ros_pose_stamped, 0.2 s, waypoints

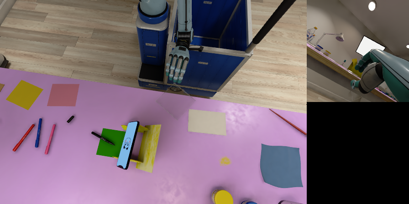R 37 540 762, 9 87 -48, 3 48 88, 37, tips 18 28 148, 25 82 149, 5 83 149, -15 84 145, -33 85 130. Camera 83 920 1446, 7 -34 -94, -99 -17 -1
pose: {position: {x: 0.0371, y: 0.5395, z: 0.7618}, orientation: {x: 0.036, y: 0.860, z: 0.508, w: 0.028}}
gripper: {position: 0.0367}
thumb: {thumb_x: 0.0180, thumb_y: 0.0278, thumb_z: 0.1479}
index: {index_x: 0.0246, index_y: 0.0821, index_z: 0.1492}
middle: {middle_x: 0.0049, middle_y: 0.0827, middle_z: 0.1490}
ring: {ring_x: -0.0148, ring_y: 0.0836, ring_z: 0.1446}
little: {little_x: -0.0331, little_y: 0.0855, little_z: 0.1302}

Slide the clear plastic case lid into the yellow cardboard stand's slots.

pose: {position: {x: 0.0374, y: 0.5413, z: 0.7602}, orientation: {x: 0.033, y: 0.857, z: 0.514, w: 0.018}}
gripper: {position: 0.0365}
thumb: {thumb_x: 0.0180, thumb_y: 0.0289, thumb_z: 0.1479}
index: {index_x: 0.0246, index_y: 0.0821, index_z: 0.1491}
middle: {middle_x: 0.0049, middle_y: 0.0830, middle_z: 0.1490}
ring: {ring_x: -0.0148, ring_y: 0.0835, ring_z: 0.1446}
little: {little_x: -0.0330, little_y: 0.0853, little_z: 0.1302}
